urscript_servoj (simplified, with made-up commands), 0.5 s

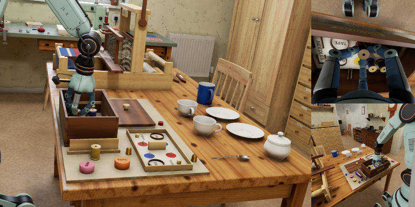R joints 13 0 131 13 45 -83, 289 -41 69, -9 13 -99, 50 87 7, 23, tips 0 -19 146, 18 10 145, -16 9 145. Torso joints 114. Base. Camera -51 -1200 524, 47 83 -31, 88 -45 12
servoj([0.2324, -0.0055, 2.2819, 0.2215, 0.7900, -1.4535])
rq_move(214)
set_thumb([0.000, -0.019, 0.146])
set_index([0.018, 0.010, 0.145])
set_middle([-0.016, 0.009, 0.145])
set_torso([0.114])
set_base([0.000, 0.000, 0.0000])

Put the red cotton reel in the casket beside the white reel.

servoj([0.2303, 0.0220, 2.2939, 0.2303, 0.7498, -1.4639])
rq_move(240)
set_thumb([0.000, -0.001, 0.136])
set_index([-0.004, -0.003, 0.133])
set_middle([0.005, -0.004, 0.132])
